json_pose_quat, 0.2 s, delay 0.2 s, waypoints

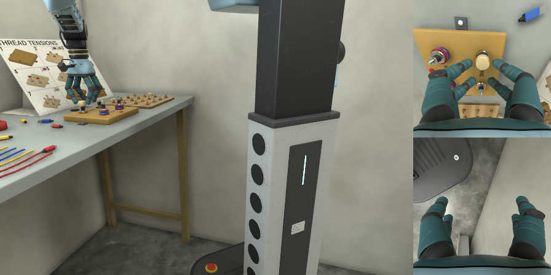R 134 -260 528, 22 -1 -98, 88 -42 20, 112, tips 19 -66 131, 19 66 131, -19 66 131, -19 -66 131. L 379 477 906, 0 0 -100, 66 75 0, 33, tips 19 25 131, 19 -24 131, -19 -19 129, -19 18 129. Base. Camera -653 503 1076, 86 -40 -31, -42 -91 -1
{"right": {"position": [0.134, -0.260, 0.528], "rotation": [0.065, 0.839, 0.534, 0.089], "gripper": 0.112, "thumb": [0.019, -0.066, 0.131], "index": [0.019, 0.066, 0.131], "middle": [-0.019, 0.066, 0.131], "ring": [-0.019, -0.066, 0.131]}, "left": {"position": [0.379, 0.477, 0.906], "rotation": [0.001, -0.356, -0.935, 0.001], "gripper": 0.033, "thumb": [0.019, 0.025, 0.131], "index": [0.019, -0.024, 0.131], "middle": [-0.019, -0.019, 0.129], "ring": [-0.019, 0.018, 0.129]}, "base": [0.000, 0.000, 0.000]}

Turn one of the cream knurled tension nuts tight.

{"right": {"rotation": [0.059, 0.839, 0.533, 0.093]}, "left": {"position": [0.383, 0.495, 0.906], "rotation": [0.002, 0.169, -0.986, 0.001], "thumb": [0.019, 0.024, 0.131], "index": [0.019, -0.025, 0.131], "middle": [-0.019, -0.024, 0.131], "ring": [-0.019, 0.025, 0.131]}, "base": [0.000, 0.000, -0.001]}
